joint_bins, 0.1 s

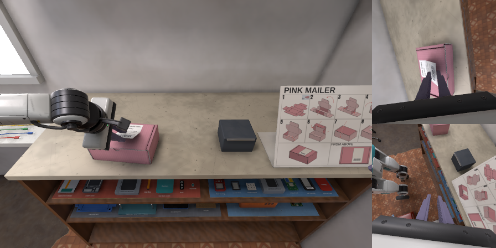R joints 115 75 -105 103 -63 81 -48, 442 -310 220, 10 40 -91, 97 -24 0, 22. L joints 106 67 -117 121 -126 63 -15, 520 330 113, 56 10 -83, -81 -14 -57, 18. Torso joints 349. Base. Camera 152 20 527, 74 18 -65, 23 -97 0

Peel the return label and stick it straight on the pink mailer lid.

128 128 128 128 128 128 128 44 131 119 132 108 161 136 106 85 128 128 128 128
